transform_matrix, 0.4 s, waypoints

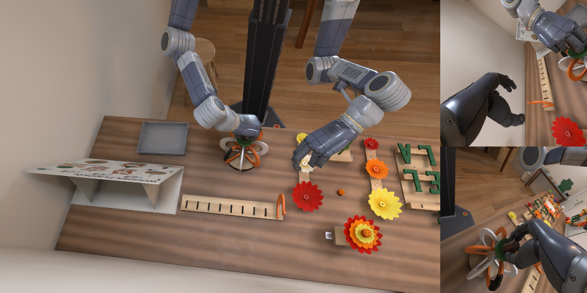R 444 70 182, 0 1 -100, -58 81 0, 22, tips 16 27 124, 24 63 125, 7 64 125, -10 43 56, -22 42 51. L 534 274 304, 36 5 -93, -58 79 -18, 63, tips 15 -8 124, 24 -85 126, 6 -86 125, -10 -40 66, -21 -39 59. Base. Camera 834 150 908, -39 -18 -90, -35 94 -4
right matrix: -0.811 -0.585 0.001 0.444 -0.585 0.811 0.005 0.070 -0.004 0.004 -1.000 0.182; gripper: 0.022; thumb: 0.016 0.027 0.124; index: 0.024 0.063 0.125; middle: 0.007 0.064 0.125; ring: -0.010 0.043 0.056; little: -0.022 0.042 0.051
left matrix: -0.729 -0.585 0.356 0.534 -0.610 0.791 0.050 0.274 -0.310 -0.181 -0.933 0.304; gripper: 0.063; thumb: 0.015 -0.008 0.124; index: 0.024 -0.085 0.126; middle: 0.006 -0.086 0.125; ring: -0.010 -0.040 0.066; little: -0.021 -0.039 0.059
base: 0.000 0.000 0.000

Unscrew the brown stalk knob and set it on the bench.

right matrix: -1.000 0.011 0.000 0.444 0.011 1.000 0.002 0.068 0.000 0.002 -1.000 0.185; gripper: 0.034; thumb: 0.015 0.022 0.124; index: 0.024 0.070 0.125; middle: 0.007 0.071 0.125; ring: -0.010 0.040 0.062; little: -0.022 0.041 0.055
left matrix: -0.729 -0.585 0.356 0.534 -0.610 0.791 0.049 0.275 -0.310 -0.181 -0.933 0.305; gripper: 0.062; index: 0.024 -0.086 0.126; middle: 0.006 -0.085 0.125
